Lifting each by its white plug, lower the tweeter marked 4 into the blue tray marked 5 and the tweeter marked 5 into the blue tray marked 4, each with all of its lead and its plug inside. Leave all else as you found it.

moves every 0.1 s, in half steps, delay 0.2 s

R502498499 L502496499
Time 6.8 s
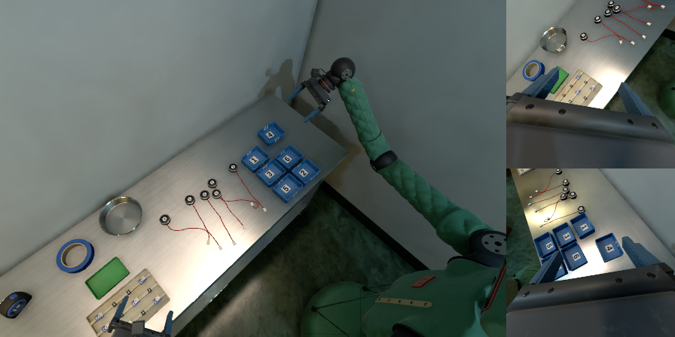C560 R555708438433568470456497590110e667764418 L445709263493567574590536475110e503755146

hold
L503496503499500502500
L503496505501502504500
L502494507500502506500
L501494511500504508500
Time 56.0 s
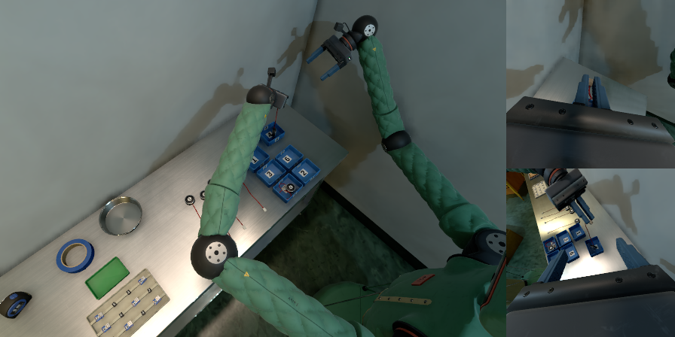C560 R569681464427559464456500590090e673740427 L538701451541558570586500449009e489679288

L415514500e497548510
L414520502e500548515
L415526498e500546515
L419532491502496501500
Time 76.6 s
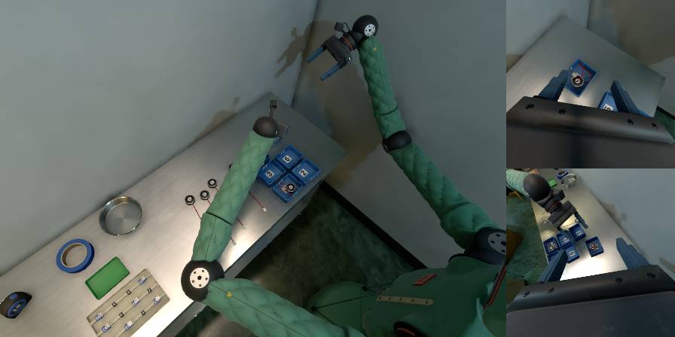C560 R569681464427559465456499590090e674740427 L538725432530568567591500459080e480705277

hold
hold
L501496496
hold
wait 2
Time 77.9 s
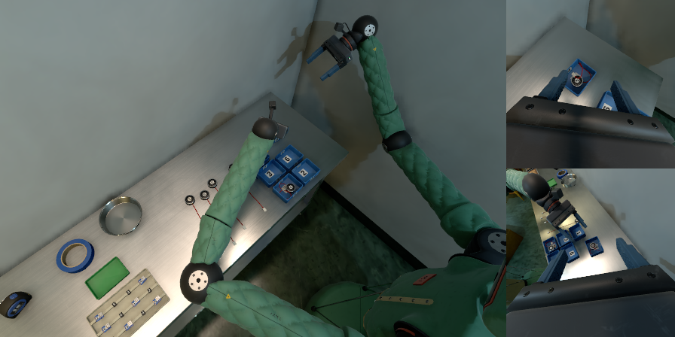C560 R569681464427559465456499590090e674740427 L538725432530568567591500459080e480705277

done
